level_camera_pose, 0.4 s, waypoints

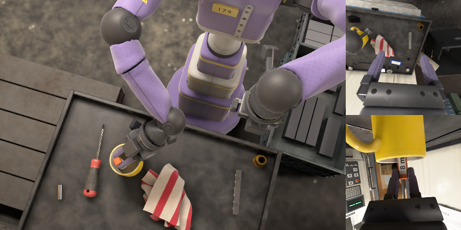R -125 854 92, -69 60 -40, 51 1 -86, 17. L 153 656 150, 0 100 0, 96 0 -29, 68. Camera 976, 0 97 23, 100 0 0
R469713273431560460551501414017 L538664288500600500596500471068

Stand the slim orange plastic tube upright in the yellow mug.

R469719273431560460551501414000
